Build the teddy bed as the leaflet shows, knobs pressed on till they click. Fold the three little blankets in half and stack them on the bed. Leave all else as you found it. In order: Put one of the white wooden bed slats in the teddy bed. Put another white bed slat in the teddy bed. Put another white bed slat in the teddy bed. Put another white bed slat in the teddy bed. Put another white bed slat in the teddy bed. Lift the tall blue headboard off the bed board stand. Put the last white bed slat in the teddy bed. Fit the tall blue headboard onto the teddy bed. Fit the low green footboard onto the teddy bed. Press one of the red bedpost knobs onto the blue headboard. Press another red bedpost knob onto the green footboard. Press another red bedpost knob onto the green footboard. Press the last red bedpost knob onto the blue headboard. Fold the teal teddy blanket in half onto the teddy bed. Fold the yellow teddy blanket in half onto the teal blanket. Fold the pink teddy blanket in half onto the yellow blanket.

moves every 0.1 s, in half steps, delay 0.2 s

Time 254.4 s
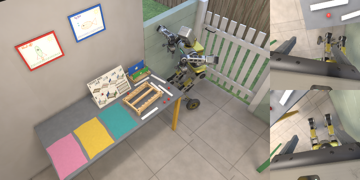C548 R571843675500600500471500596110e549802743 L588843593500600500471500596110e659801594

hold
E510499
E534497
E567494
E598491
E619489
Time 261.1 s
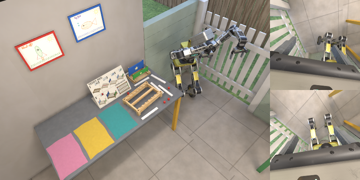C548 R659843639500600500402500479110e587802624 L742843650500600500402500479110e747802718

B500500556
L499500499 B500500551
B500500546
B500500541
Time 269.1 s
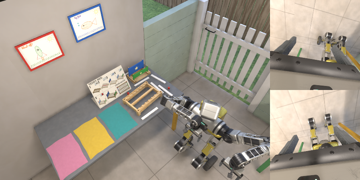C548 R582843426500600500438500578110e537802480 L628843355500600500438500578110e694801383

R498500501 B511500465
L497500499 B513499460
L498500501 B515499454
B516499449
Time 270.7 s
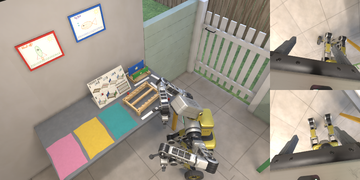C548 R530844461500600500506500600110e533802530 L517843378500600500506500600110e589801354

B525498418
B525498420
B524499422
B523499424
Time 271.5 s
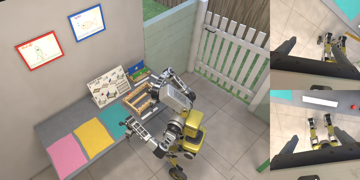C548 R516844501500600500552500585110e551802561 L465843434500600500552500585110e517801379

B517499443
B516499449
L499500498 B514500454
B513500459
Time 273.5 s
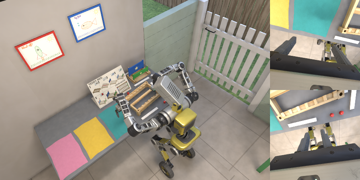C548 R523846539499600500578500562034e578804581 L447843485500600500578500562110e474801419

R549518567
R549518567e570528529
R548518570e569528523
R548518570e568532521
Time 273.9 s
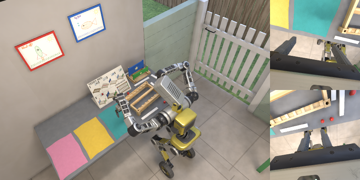C548 R534850554499600500578501562034e592811590 L447843485500600500578500562110e474801419

R548520570e566534517
R547522568
R546526566
R538534563
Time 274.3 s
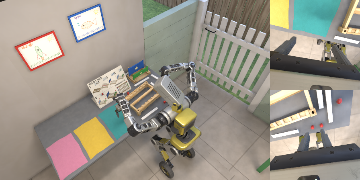C548 R544854569499600500578501562034e607818595 L447843485500600500578500562110e474801419

R528546562499498498500
R517560554
R508566545502498499500
R503558535
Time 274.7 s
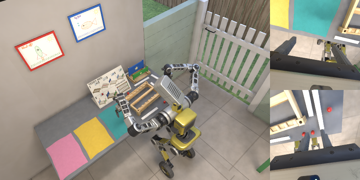C548 R552863584500600499578501563034e619827597 L447843485500600500578500562110e474801419

R501546527
R501532520501498502500
R499522512
R500510504500500500500
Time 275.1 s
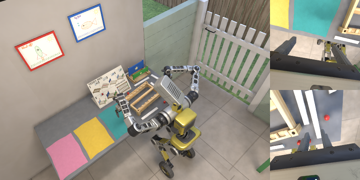C548 R553875591500600500577500564034e623834598 L447843485500600500578500562110e474801419

hold
R500500500
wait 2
R503508496
R504516495e505498497
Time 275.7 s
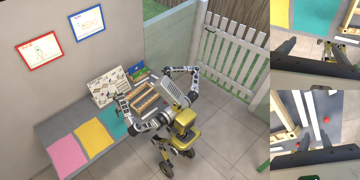C548 R553877592500600500577500564034e623836598 L447843485500600500578500562110e474801419

R507528492
R511538487
R512546484
R511548487
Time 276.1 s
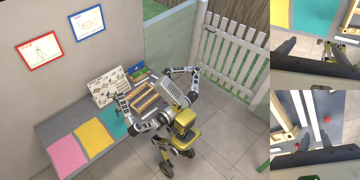C548 R554882590500600500577500564034e625836597 L447843485500600500578500562110e474801420

R509542491
R505534493
R503530496
R500528500
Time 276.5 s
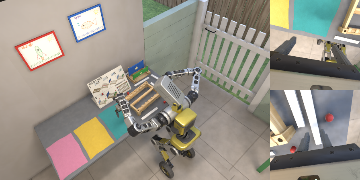C548 R556892588500600500577500564034e628840597 L447843485500600500578500562110e474801420

R500528500
R500528500
R502524499
R502518499
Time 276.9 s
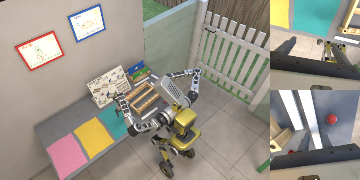C548 R556898588500600500577500564034e628843597 L447843485500600500578500562110e474801420

R500510500
hold
hold
hold
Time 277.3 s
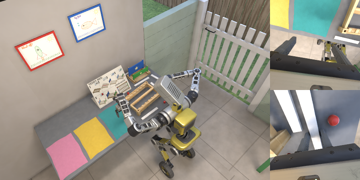C548 R556902588500600500577500564034e628844597 L447843485500600500578500562110e474801420

R500500500500500500494
hold
R500500500500500500494
hold
R500500500500500500494
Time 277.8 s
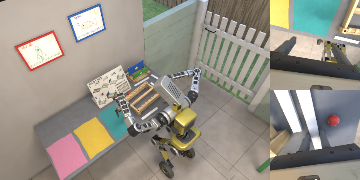C548 R556902588500600500577500564025e628845597 L447843485500600500578500562110e474801420

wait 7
R500490500
R500478500
R500464500
R500452500
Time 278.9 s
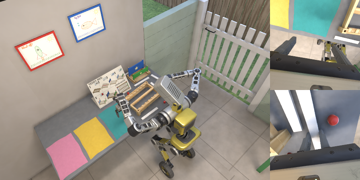C548 R556900588500600500577500564025e628844597 L447843485500600500578500562110e474801420

R500438500e496472497
R497428499e492464498
R483426498
R466436495
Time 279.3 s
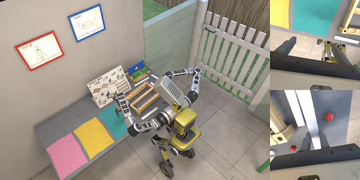C548 R556888588500600500577500564025e628840597 L447843485500600500578500562110e474801420

R442462490500498500500
R425486487500496500500
R418498487500494500500
R418498487
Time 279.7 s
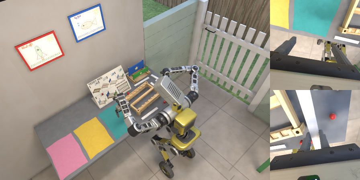C548 R547877586500600500576500565025e619834598 L447843485500600500578500562110e474801420

R418498487501496502500
R418498487501496502500
R423498487500496500500e426488489
R433500488500496500500e436488486
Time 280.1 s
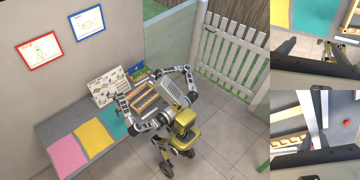C548 R528876583500600500574500568025e600831600 L447843485500600500578500562110e474801420

R453512493
R473524496501498502500
R487524498
R497518499
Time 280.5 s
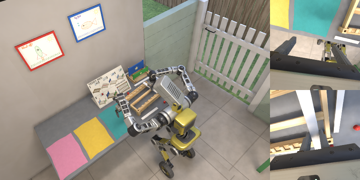C548 R516878580501600499572500569025e586830597 L447843485500600500578500562110e474801420

R500510500
hold
hold
R501506502
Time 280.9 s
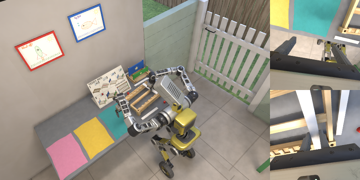C548 R515881580500600500572500570025e585832597 L447843485500600500578500562110e474801420

R501510502
R501512502
R500510500
R500510500
R500510500
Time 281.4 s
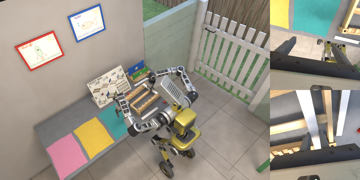C548 R515883581500600500572500570025e585833597 L447843485500600500578500562110e474801420

R500510500
R500510500
hold
hold
